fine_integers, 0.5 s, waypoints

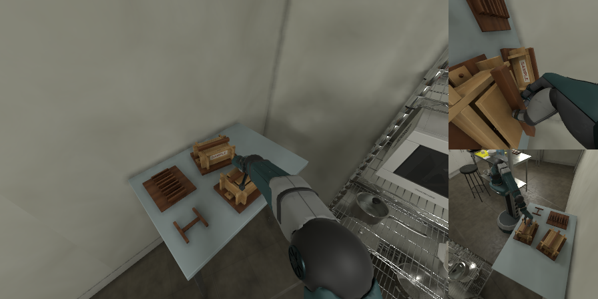R 296 707 1000, 48 15 -86, -27 96 2, 15, tips 16 30 124, 22 59 126, 4 61 125. Base. Head 65 41. Camera -24 250 1609, 32 68 -66, 90 -43 0
29622,70660,99994,-3479,25947,1236,1494,1570,3005,12436,2174,5931,12566,401,6067,12497,0,0,0,11301,7210

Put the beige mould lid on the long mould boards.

29683,70608,99199,-3471,25940,1235,36,1725,4768,11903,2009,4785,12190,419,5611,12309,0,0,4,11296,7210
